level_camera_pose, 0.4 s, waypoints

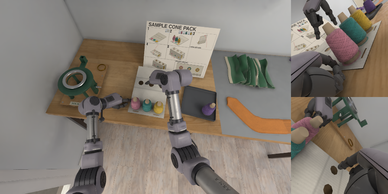R 61 634 426, 7 93 37, -95 -5 30, 71, tips 15 -12 123, 26 104 125, 5 44 74, -11 40 66, -27 38 59. L -142 742 341, 27 95 18, -79 32 -52, 0, tips 33 -78 95, 26 -110 121, 5 -40 64, -11 -38 59, -27 -36 55. Base. Camera 731, 0 88 48, 100 0 0
R515659357507593537405495530071t500500500i500500500m500500500r500500500l500500500 L465686335527595518421532448000t500500500i500500500m500500500r500500500l500500500 B500500500

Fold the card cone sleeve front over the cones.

R516659357505595532407492537066t500506501i500499500r500500499l500499500 L464687335526595517420531448000i499507502l500501500
